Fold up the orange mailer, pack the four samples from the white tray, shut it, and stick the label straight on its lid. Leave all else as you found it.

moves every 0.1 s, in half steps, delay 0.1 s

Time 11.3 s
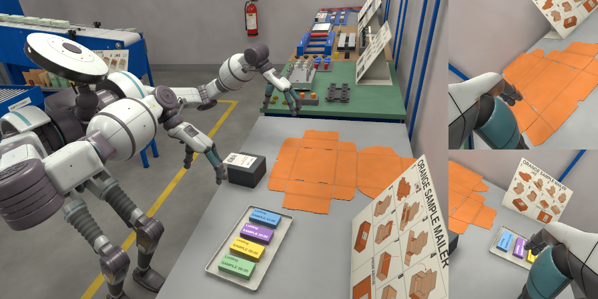C531 R470647468499600500580501440119t521486652i530630654m506630655e389595385 L547649579501600500420501560119t521513652i530370654m506370654e460660658

hold
R500496500e503508499 L500496500
R500488500e505522499 L500488500e500488500
R500476500e507526500 L500476500e499478502
R500466500e508518502 L500466500e499466502
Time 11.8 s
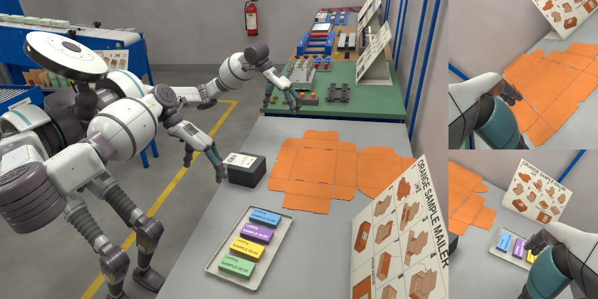C531 R470644468500600500580501440119t521486652i530630654m506630655e390598385 L547646579501600500420501560119t521513652i530370654m506370654e460657659

R499458502e506508506 L497458501e499458502
R499450502498500499500e505498508 L499448502e501450503
R500446500e505494508 L500444500e502448504
R501452498e503488507 L500450500498500499500e501452503
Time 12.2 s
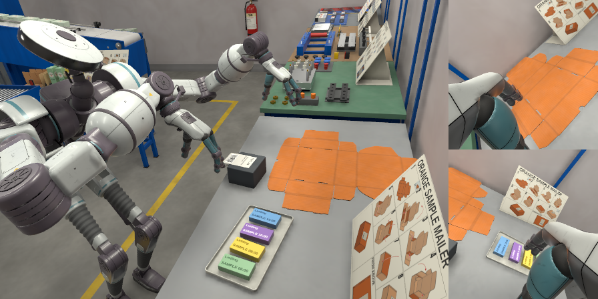C531 R470633469500600500580500440119t521486652i530630654m506630655e391599386 L547635579501600500420501560119t521513652i530370654m506370654e460647659

R500458500e501484505 L500458500e499458502
R500460500e501484505 L500460500e500460500
R500460500e500482504 L500460500e500460500
R500460500e499480506 L500458500e500458500
